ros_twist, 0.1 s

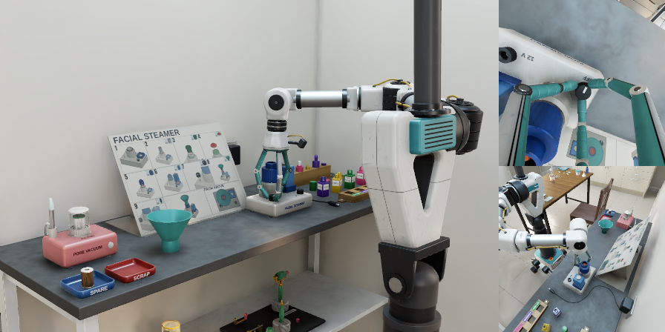R 614 -185 64, 1 2 -100, 1 100 2, 23, tips 0 -15 199, 15 9 200, -19 11 200. Camera -630 1039 533, 73 -65 -21, -67 -74 0

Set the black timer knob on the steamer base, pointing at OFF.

twist: {linear: {x: -0.004, y: 0.003, z: 0.009}, angular: {x: 0.00, y: 0.00, z: 0.00}}
gripper: {position: 0.026}
thumb: {thumb_x: 0.000, thumb_y: 0.000, thumb_z: 0.000}
index: {index_x: 0.000, index_y: 0.000, index_z: 0.000}
middle: {middle_x: -0.022, middle_y: 0.008, middle_z: 0.001}
